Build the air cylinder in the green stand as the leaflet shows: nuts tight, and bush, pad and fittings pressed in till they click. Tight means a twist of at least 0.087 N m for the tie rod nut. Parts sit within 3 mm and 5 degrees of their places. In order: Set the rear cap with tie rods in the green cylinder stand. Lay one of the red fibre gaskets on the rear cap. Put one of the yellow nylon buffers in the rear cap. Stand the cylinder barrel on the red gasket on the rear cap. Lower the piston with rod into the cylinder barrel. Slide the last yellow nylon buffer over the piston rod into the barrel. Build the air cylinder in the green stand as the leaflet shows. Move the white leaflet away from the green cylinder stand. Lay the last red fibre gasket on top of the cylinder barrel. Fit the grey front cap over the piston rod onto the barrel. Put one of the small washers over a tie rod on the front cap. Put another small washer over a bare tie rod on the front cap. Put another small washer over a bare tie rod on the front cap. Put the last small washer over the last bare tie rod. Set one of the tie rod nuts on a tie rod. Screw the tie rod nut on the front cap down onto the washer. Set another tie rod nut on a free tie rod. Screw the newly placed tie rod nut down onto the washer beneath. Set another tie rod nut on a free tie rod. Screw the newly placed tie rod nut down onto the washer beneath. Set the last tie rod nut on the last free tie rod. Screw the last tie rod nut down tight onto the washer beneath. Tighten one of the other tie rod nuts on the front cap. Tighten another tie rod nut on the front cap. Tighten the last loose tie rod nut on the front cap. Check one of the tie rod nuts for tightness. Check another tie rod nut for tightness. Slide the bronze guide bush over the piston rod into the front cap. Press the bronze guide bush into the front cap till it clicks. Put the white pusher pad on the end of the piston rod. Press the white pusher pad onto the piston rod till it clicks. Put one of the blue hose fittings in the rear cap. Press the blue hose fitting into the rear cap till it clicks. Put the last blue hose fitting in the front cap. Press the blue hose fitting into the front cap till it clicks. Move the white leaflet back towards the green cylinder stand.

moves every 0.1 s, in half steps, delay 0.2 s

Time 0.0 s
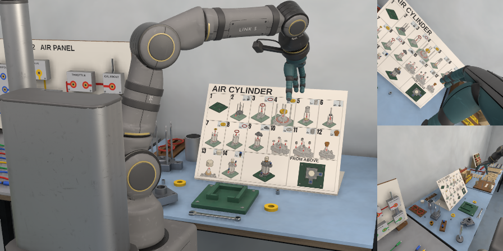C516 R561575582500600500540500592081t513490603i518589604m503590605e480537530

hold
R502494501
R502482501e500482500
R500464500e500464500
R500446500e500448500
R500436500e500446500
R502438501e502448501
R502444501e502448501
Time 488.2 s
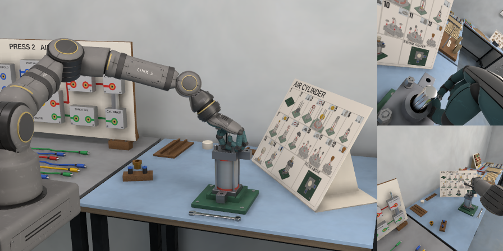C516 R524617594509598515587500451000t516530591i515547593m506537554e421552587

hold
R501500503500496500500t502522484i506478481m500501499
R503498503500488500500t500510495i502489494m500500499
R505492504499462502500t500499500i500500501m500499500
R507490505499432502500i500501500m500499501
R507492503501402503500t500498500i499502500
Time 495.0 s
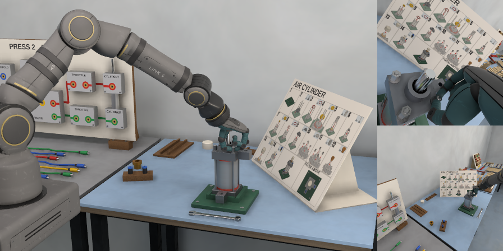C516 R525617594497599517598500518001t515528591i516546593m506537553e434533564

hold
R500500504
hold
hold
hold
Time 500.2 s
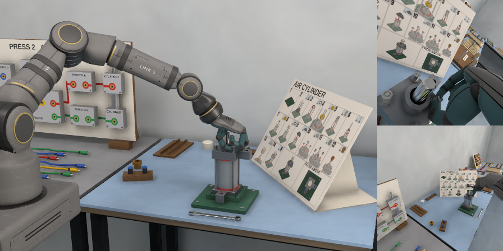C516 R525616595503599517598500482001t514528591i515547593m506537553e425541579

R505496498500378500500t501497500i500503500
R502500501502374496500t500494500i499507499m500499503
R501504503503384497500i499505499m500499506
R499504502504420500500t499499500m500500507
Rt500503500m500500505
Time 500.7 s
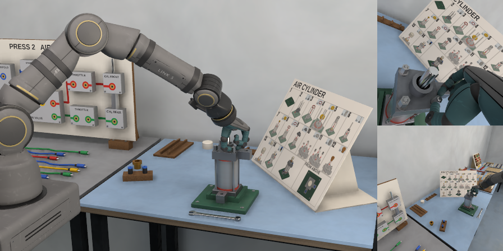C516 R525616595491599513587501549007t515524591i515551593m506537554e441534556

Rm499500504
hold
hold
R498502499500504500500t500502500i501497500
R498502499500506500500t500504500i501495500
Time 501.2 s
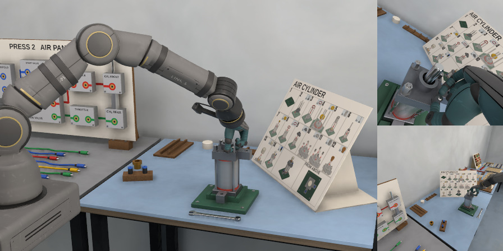C516 R525617595487599511565500576008t515524591i515554592m505536562e447538550

R498500499500504500500
Ri500495500
R500498500500506500500t500500499i500495500
R500498500500516500500t500497499i500497500
R500498500500532500500t501508495i502491494m500501499
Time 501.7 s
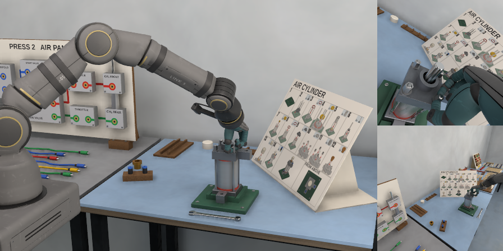C516 R524617595487598512567500574003t515528591i515550592m505536562e447538550

R498500499500544500500t502518489i504483486m501500498
R498500499500554500500t502520488i504482485m501500497
R498500499500554500500t503518489i504483486
R500500500500540500500t504521487i505479483m500500497
Rt505523484i505477480m500500497
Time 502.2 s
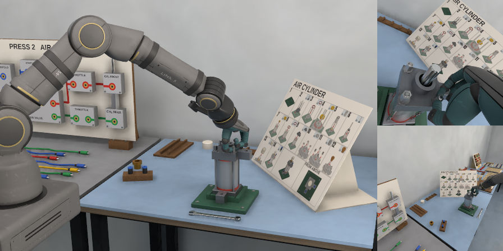C516 R525617595491598515585500553001t513529590i516548592m506536560e443534553

R500500500t506524483i506476479
Rm500500497
hold
Rt504519488i504481485
R500502500498498499500t501507497i501492496m500500501
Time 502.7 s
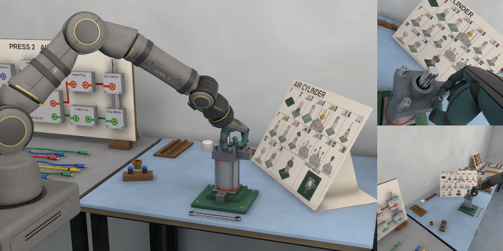C516 R525617595493598516591500542001t513529590i516548592m506536556e440533556

R500502500498496499500t500499500i500501500
R502502501500492500500t500498500
R502502501500492500500t500497500i500502500m500500501
R502500501500492500500t501497500i500503500
R499500502t500495500i499507499m500500501
Rt501496500i499505499m500500503
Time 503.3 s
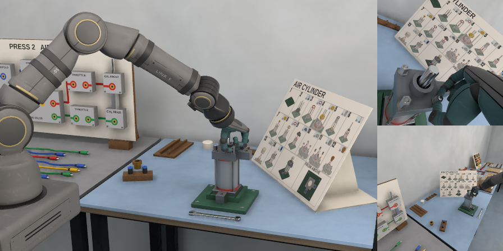C516 R525617595493599516589500545003t512527590i515549593m506536556e440533555

Rt501499500m500500504
Rm500500504
R500496500t501502500m500500503
R500482500
R500462500
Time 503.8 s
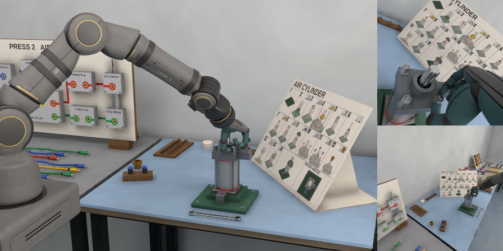C516 R525617595492599515588500547010t513523590i515554592m506536559e441533555

R499430502
R499400502
R498376504498496499500m500501501
R496366509496488498500
R491382522490470493500
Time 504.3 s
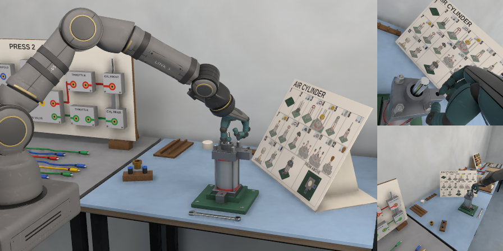C516 R525607595492599515588500547008t514525590i515555592m506536562e437530555

R486408538481450488500
R482444547477436483500
R481472550478430480500
R479500550482430477500
R478522547484432476500
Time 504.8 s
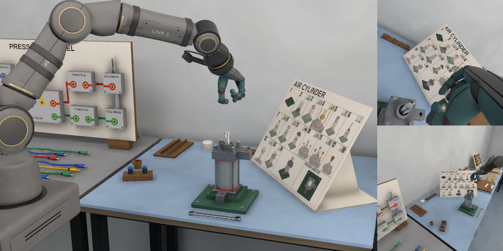C516 R523584600496600505574500567008t514525590i515555592m506537563e433527554

R478556545488438477500
R482586538491446481500
R490610524495466487500e521522511
R495616511e523526512
R499602502e521524511
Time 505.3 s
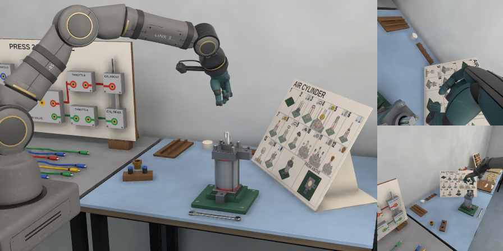C516 R519588608512599495537500593008t514525590i515555592m506537563e436529555

R500580500
R498548499
hold
hold
R500498500500498500500
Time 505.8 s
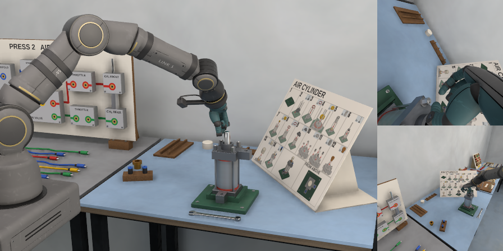C516 R518610611517598495527500596008t514525590i515555592m506537563e440534557

hold
hold
R501512503
R503524503
R503530503
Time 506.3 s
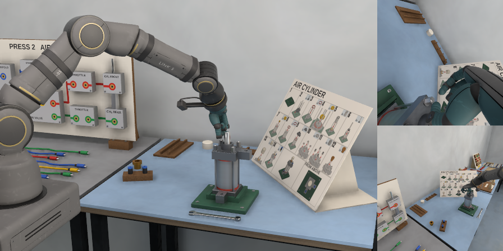C516 R518611610517598495526500597008t514525590i515555592m506537563e441534557

R502524501
R500514500
hold
Rt500499501
hold
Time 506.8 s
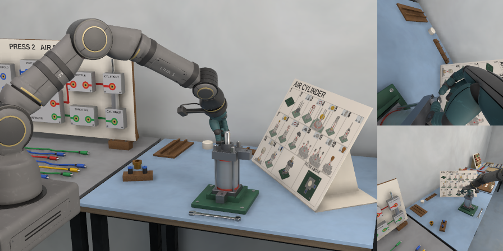C516 R518616611517598495526500597008t515525590i515555592m506537563e442536557

hold
R503500499500502500500t499505500i500495500
R503500497500504500500
R501500498500502500500i500495500
Ri501495500
R502500501502504501500i501495500
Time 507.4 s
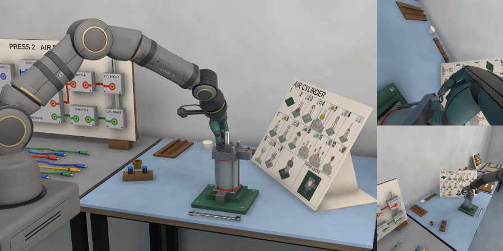C516 R518616610517598495528500596004t516527591i515551592m506537563e442536557

R504500502502514501500t499497500i500499500
R503500499500524500500t500508495i502491494m500500499
R503500499500530500500t502518488i504483487m500500497
R500500500500534500500t502522486i504481485
R500498500500536500500t502517490i503484489m500500497
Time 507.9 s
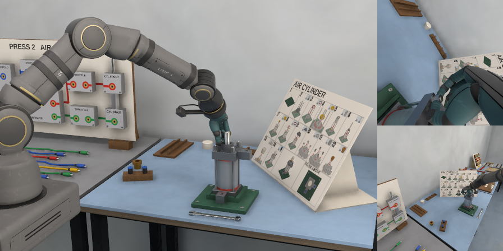C516 R518617610516599494534500594003t515527591i516547592m506537562e441535558

R500498500500526500500t501514493i503486492m500500497
Rt501511494i503488493
Rm500500497
R500500500
hold
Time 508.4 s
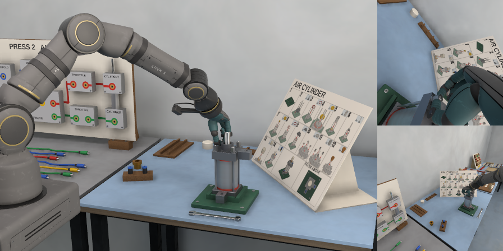C516 R518617610515599491553500585000t516529590i515547592m506537558e437534561

Rm500500498
R500500500500502500500
R499498502497524501500
R501494503497552501500m500500498
R501494503497576501500
R499496502500584500500t501514493i503486491m500501498
R500498500501582498500t502517490i504484488
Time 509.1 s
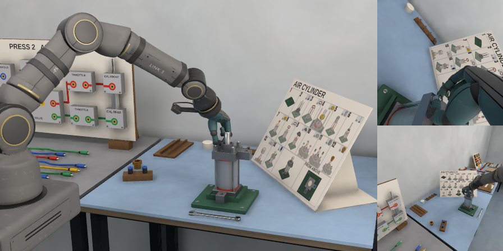C516 R518617610513599489563501578001t516529590i515547592m506537554e434534565

R500500500501574498500t502519488i504482486
R500500500499552497500t502521486i505480484
R499500502499528497500t503524483i506478481
Ri506478479
Rt503524482
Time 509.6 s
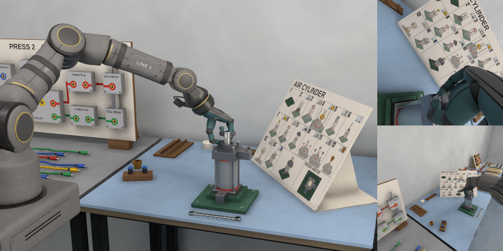C516 R518616610505599484594500533001t516529590i516547592m506538552e422544582

hold
R500500500499502502500
R500500500499522502500
R499500502499550502500e487560536
R499500502500572500500t503522484i506479481
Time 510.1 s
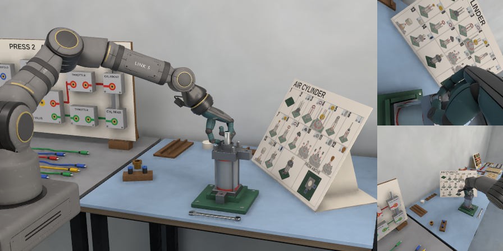C516 R518616609505598483596500528001t516529590i515547592m506538552e420545584

R497502501500584500500t502519487i505481484
R500502500500582500500t503522485i506479482
R500500500500576500500t503524482i506477479
R502500501500554500500
R502500501500532500500
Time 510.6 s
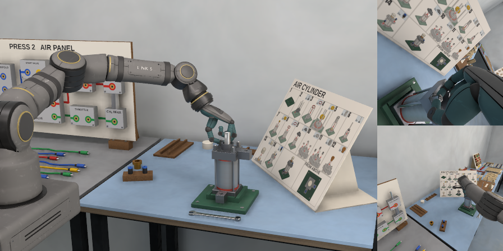C516 R517616609496599483597500476001t516529590i515547592m506538552e421559590

hold
hold
hold
R501502498499496502500t502517489i504483487
R501502498500488500500t501504498i501495498
R500502500502462501500t500499500i500501500
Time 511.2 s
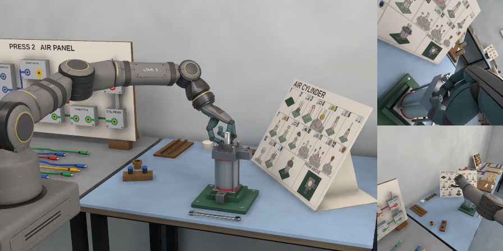C516 R517616609493598484591499458001t515529591i516547592m506538552e426565589

R501500503502430501500t500498500i500502500e452448505
R500498504501400503500t500498500i500503500
R501496503499386502500t500498500i500503500
R502500501500384500500t499495500i499507500m500499502
R503502497500394500500t499497500i499505500m500499505
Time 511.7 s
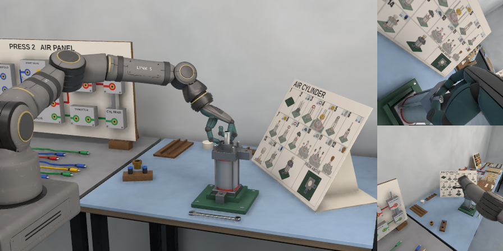C516 R518616610498599483600500492004t515527591i515549592m506538552e420557590

R503500499501426498500t499499500
Rt500501500m500500505
R500498500501488498500i500500499m499500505
R500500500m499500505
R501500498500500500500
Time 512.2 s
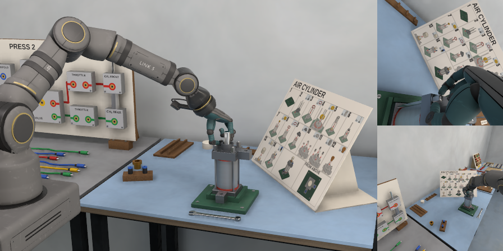C516 R518616610509599486583500555009t515524591i515554592m506537557e426538575

Rt500502500i500497500m500500502
Rt500504500i501495500
R500498500500498500500
R500498500500496500500t500503500i501495500
R502498501t500497500i500495500
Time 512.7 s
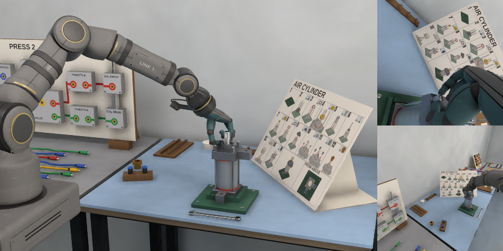C516 R518617610510599486583500556007t515525591i515553592m505537562e427538575

R502498501500504500500i500495500
R501498503500514500500t500499499i500500499
R499498502500534500500t501511495i502491494m500500499
R498498499500550500500t503521488i504484487m500500497
R498498499500568500500t504526483i505479482
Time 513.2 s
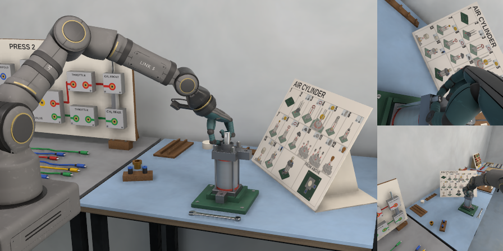C516 R518616610510599486583500555004t515525591i515547592m505537562e426538575

R498498499500578500500t504524483m500500497
R500500500498580499500t503525483i505477481m500500497
R500500500498572499500i506477480
R500502500498548499500m500500497
Rt504525481
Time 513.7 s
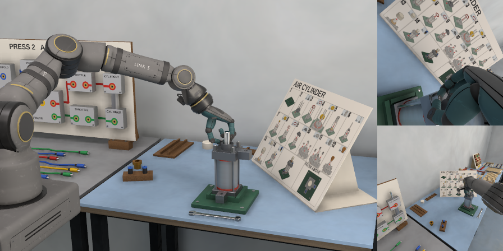C516 R518616609502599483599500517000t515529590i516547591m505537559e419551588

R500502500500508500500
Rm500500498
hold
Rt503520487i505481485
R502502501499496502500t501507496i502493496m500500501
